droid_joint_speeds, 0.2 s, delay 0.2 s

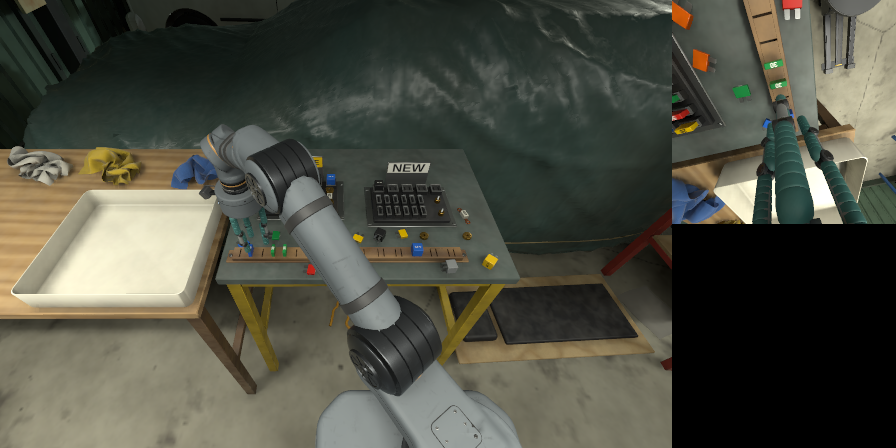R joints -34 -6 53 64 -21 75 78, 554 391 77, 0 -1 -100, -86 -51 0, 44. Torso joints 783. Base. Head 0 49. Camera 18 170 755, 66 0 -75, 0 -100 0

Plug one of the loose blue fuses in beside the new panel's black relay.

[0.01, 0.00, -0.02, 0.04, 0.03, -0.04, -0.01, 0.65, 0.000, 0.000, 0.000, 0.00, 0.00, 0.00]
